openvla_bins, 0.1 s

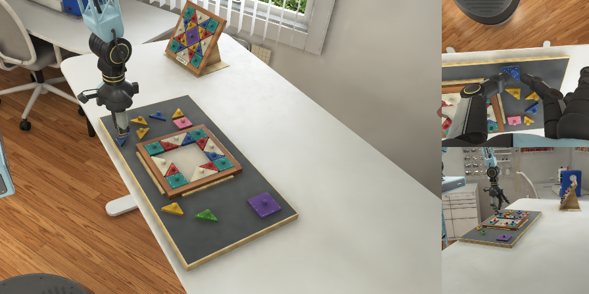R -308 -59 1184, -10 71 70, -42 -66 62, 20, tips 0 -23 176, 30 124 157, 0 20 179, -30 122 160. Base. Camera 822, 8 -75 -65

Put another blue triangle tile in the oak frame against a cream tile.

128 128 128 128 128 128 34 128 128 128 128 128 128 128 128 128 128 128 128 128 128 128
